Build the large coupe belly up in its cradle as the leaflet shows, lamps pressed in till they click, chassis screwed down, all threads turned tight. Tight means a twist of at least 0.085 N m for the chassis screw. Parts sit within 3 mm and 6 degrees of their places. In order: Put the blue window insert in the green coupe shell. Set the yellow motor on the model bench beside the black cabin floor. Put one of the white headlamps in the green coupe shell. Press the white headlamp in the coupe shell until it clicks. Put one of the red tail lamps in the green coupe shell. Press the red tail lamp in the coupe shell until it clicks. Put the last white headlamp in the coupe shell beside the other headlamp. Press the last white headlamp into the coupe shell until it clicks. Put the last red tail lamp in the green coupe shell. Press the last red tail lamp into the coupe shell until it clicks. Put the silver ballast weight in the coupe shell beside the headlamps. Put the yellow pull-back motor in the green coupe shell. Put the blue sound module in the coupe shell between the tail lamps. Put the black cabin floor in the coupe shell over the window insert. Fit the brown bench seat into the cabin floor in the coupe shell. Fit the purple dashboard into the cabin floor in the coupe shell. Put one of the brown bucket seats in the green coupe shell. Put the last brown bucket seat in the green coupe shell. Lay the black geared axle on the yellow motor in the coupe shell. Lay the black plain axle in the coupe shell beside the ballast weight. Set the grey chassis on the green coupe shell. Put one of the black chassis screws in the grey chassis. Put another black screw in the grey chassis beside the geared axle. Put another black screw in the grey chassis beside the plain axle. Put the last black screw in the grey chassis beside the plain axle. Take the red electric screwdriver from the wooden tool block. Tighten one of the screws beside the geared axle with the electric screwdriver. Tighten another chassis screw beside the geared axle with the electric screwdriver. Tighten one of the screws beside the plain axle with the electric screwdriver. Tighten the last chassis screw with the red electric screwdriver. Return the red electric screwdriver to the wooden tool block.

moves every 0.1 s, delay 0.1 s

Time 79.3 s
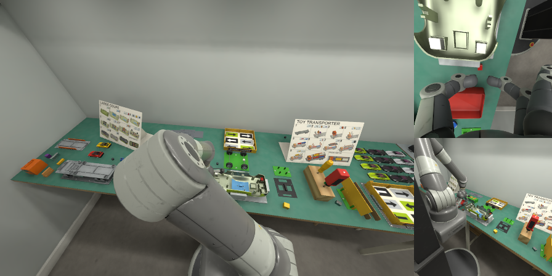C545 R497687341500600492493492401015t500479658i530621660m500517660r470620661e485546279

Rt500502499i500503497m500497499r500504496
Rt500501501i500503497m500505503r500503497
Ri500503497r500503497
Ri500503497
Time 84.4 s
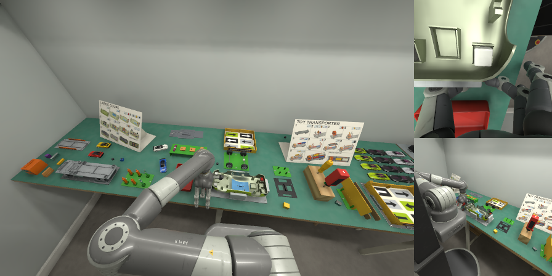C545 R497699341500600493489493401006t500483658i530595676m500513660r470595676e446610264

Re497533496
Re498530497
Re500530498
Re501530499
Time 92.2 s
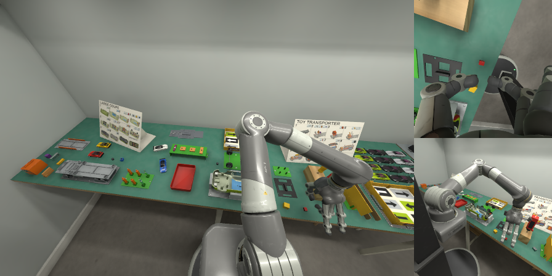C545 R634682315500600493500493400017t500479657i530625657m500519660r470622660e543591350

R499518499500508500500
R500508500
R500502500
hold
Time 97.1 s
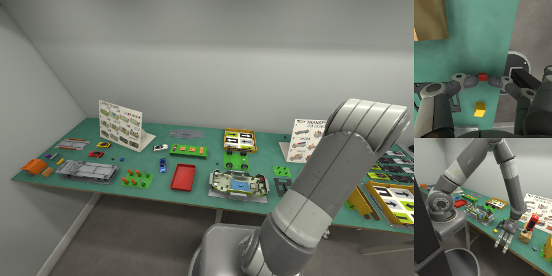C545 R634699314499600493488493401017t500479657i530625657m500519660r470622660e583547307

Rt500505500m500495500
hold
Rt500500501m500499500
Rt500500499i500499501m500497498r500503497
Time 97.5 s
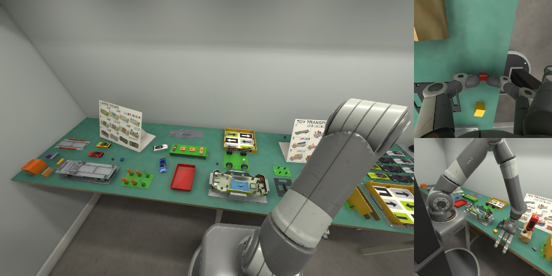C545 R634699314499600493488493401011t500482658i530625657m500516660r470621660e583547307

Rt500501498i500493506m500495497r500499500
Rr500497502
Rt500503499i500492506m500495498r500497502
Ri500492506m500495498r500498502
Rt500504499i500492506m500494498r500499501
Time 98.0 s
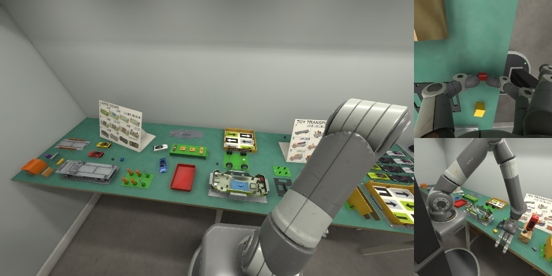C545 R634699314499600493488493401011t500481657i530616664m500515659r470612667e583547307

Rt500504498i500492505r500498501
R500499500i500492505r500497502
R500495500i500492505r500497502
R500488500i500492505m500493497r500495503
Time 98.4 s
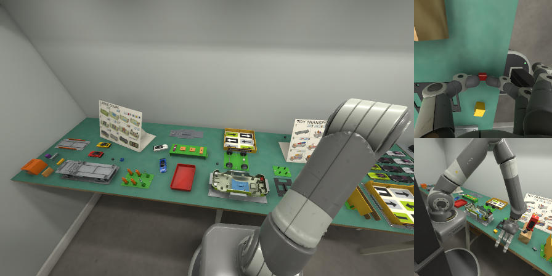C545 R634699314499600493488493401011t500481658i530606670m500515660r470610669e582547306

R499477500i500492504
R499467501
R496462502t500505498i500496502r500496502
R490460504499500500500i500497501
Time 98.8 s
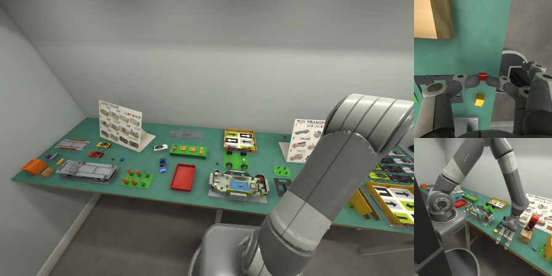C545 R634687314499600494488494401010t500481658i530597675m500515660r470605672e574539301

R477464508497500501500r500496502
R465471513495500501500r500496502
R455482517494500501500
R448492519494500501500e475493494
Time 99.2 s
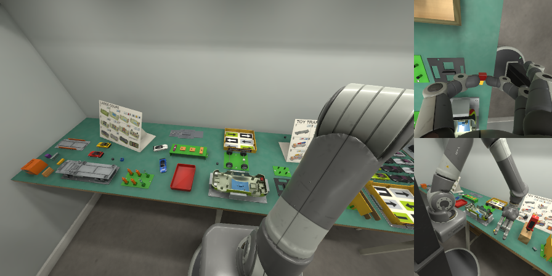C545 R622673318499599489487489401010t500482658i530595676m500515660r470600674e560533294

R445498521493500501500r500497501e479496498
R444500521493500501500e480498503
R444502521493500502500
R446504519494500502500r500498501
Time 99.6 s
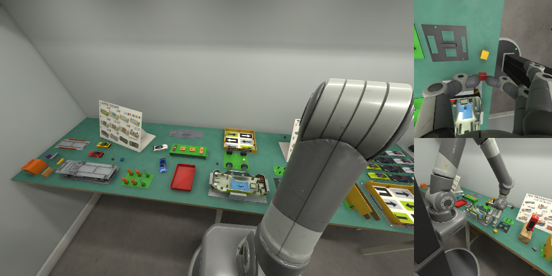C545 R598672327498598480487480403010t500482658i530595676m500515660r470597676e550531295

R455510516495500501500
R466515512497500501500
R481515508498500502500
R493512503
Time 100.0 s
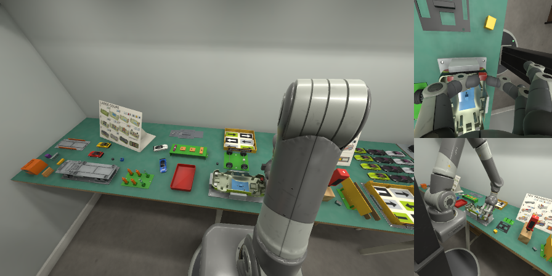C545 R580676333497596473488473405010t500482658i530595676m500515660r470595676e546534301

R498507500
hold
R500500500
hold
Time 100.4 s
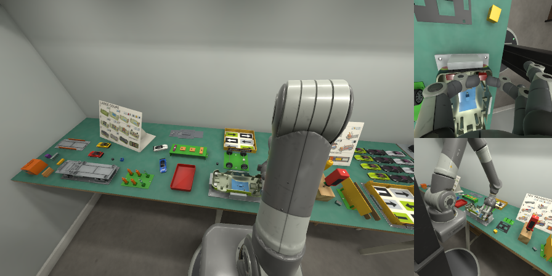C545 R579679334496596472488472405010t500482658i530595676m500515660r470595676e546535303

hold
hold
hold
R500504500
R500508501
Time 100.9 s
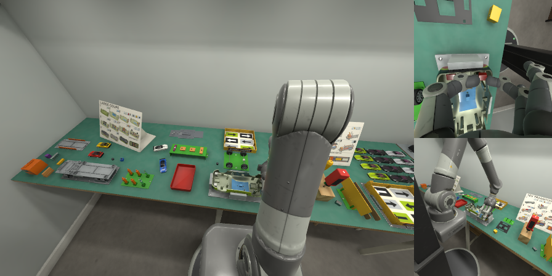C545 R579680334496596473488472405010t500482658i530595676m500515660r470595676e546535304

R500508501
R500505501
R500503500501500500500
hold
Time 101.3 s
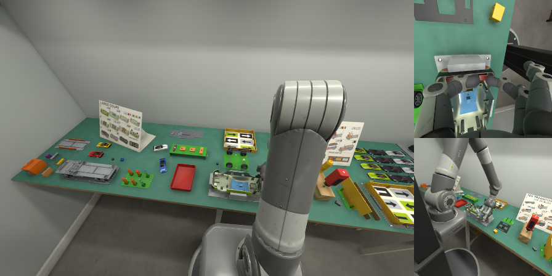C545 R579682334496596473488473404010t500482658i530595676m500516660r470595676e546536305

hold
R500501500
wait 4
Rt500502499m500496498
Rt500499500m500499500
Rt500498500m500502500
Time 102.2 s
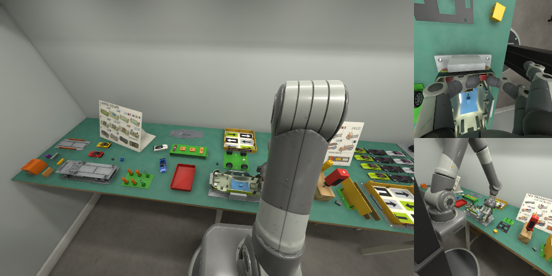C545 R579682334496596474488474404010t500482658i530595676m500516661r470595676e546536305

Rt500497500m500503500
hold
hold
Rt500497501
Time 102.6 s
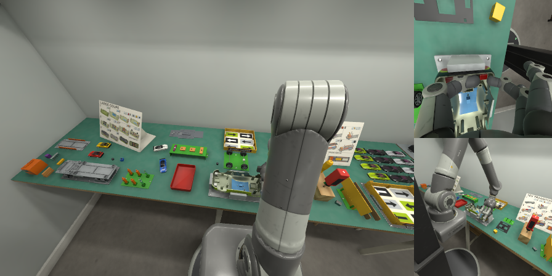C545 R579682334496596474488473404014t500481657i530595676m500518660r470595676e546536305

Rt500496501
Rm500501500
hold
Rt500495502m500502501
R500499501
R500494500500500500500
R500491496505500499500t500486503i500511494m500510500r500511494
R499491487513500498500t500487500i500517491m500511499r500517491
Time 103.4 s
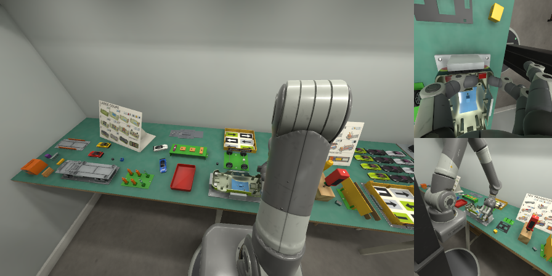C545 R579680333497597477488477404023t500475659i530597675m500521661r470597675e546534300

R498493481517500498500t500493499i500517490r500522486
R498495483515500498500i500515490m500504500r500516489
R498498490510500498500i500513491m500501500r500512491
R499499496i500510493r500507494
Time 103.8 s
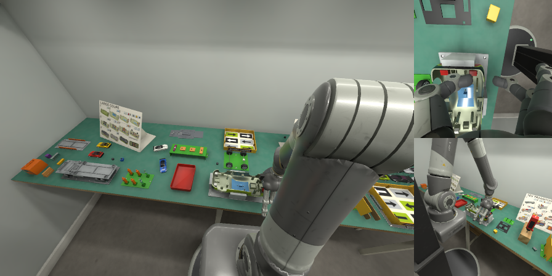C545 R578678327500600498487498401038t500468658i530619662m500530660r470620661e547527282

R500500499i500506495r500504496
R500500500500500500500
Ri500502498
Ri500503497r500501499
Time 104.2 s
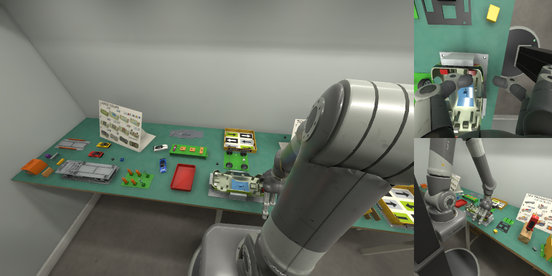C545 R578678327500600499487499401038t500468658i530622659m500530660r470624657e547527281

hold
hold
R500504500i500504496
R500507499
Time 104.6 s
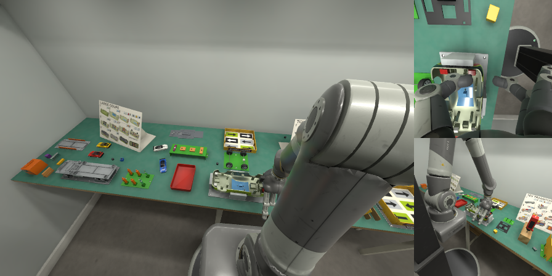C545 R578678327500600499487499401038t500468658i530622659m500530660r470624657e547527281

R500509499
R500508499
R500504500
R500501500
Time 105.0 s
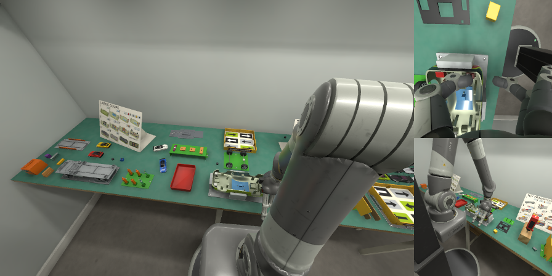C545 R578681327500600499488499401038t500468658i530622659m500530660r470624657e547528285

hold
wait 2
R500502500
R500505500
R500506500
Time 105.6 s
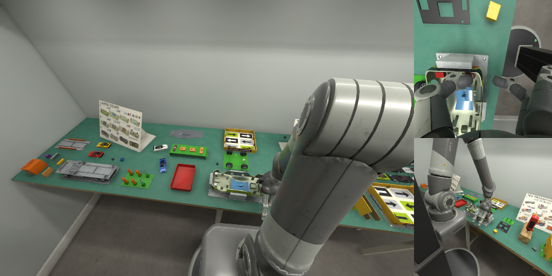C545 R578682327500600499487499401038t500468657i530622659m500530660r470624657e548528287

R500506499t500500501
hold
hold
Rt500499503
